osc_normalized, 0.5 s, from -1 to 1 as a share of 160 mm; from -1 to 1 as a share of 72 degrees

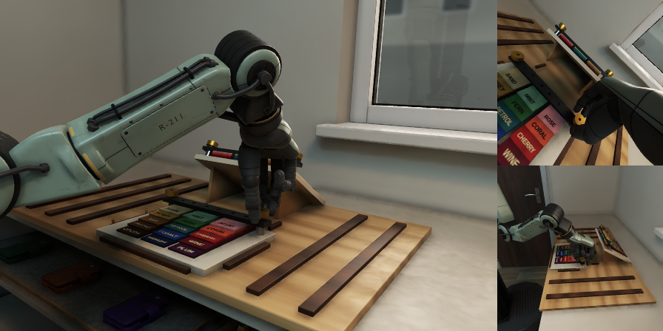R 469 -347 73, 0 0 -100, 100 -6 0, 27, tips 20 33 149, 31 79 150, 8 80 150, -13 48 79. Camera -167 -533 277, 93 31 -20, 32 -95 3

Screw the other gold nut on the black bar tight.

[-0.002, -0.001, -0.006, -0.002, -0.004, 0.516, 0.97, 0.011, 0.142, -0.046, -0.009, -0.065, -0.018, -0.003, -0.061, -0.025, 0.000, 0.001, -0.018]
